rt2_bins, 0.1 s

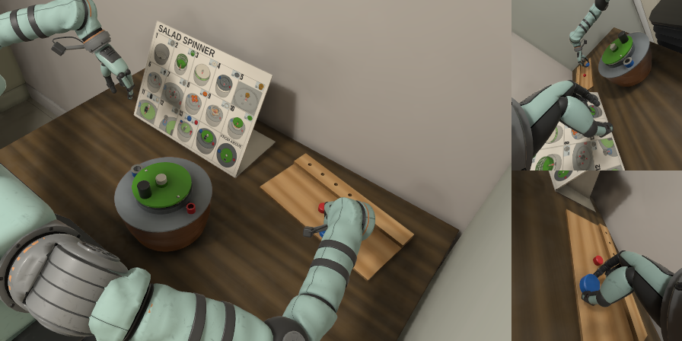R 568 -364 44, 0 0 -100, 82 57 0, 18, tips 13 18 104, 13 61 105, 5 36 54. L 465 205 226, 0 0 -100, -17 99 0, 24, tips 13 -14 104, 13 -64 105, 6 -36 62. Base. Camera -8 -572 878, 54 40 -74, 62 -78 3

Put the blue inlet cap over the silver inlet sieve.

0 121 143 136 128 128 128 244 128 128 128 128 128 128 128 129 128 128 128 128 128 128 128 179 128 128 128 128 128 128 128 128 128 128 128 128
